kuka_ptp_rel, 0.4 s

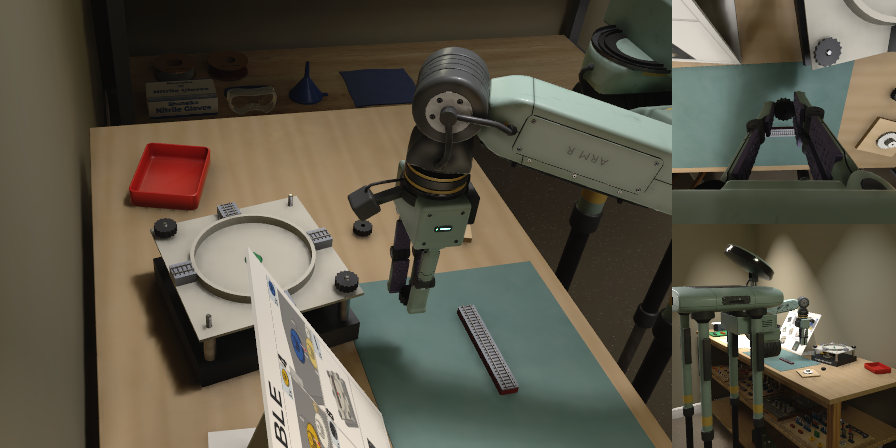R joints -89 105 72 110 70 101 -23, 601 224 118, 1 1 -100, -4 -100 -1, 24. Torso joints 579. Base. Camera 883 787 703, -24 -74 -63, -97 25 7

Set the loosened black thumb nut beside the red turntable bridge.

PTP_REL {A1 -6.07, A2 -5.65, A3 4.03, A4 9.57, A5 5.51, A6 -3.74, A7 15.53}
GRIP(0.0)
SET_torso({t1 -1.0})
